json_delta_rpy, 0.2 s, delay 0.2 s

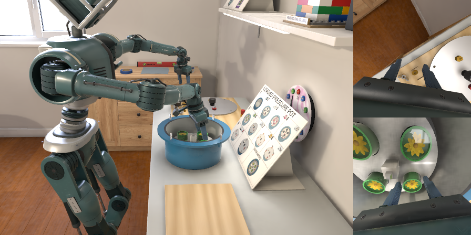R 518 49 78, 24 11 -96, -40 92 0, 57. L 377 726 105, 11 18 -98, 82 -57 -1, 56. Base. Camera 534 -1089 635, -10 91 -39, 99 12 1

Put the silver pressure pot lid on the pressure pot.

{"right": {"position": {"x": -0.5, "y": -1.0, "z": 9.8}}}
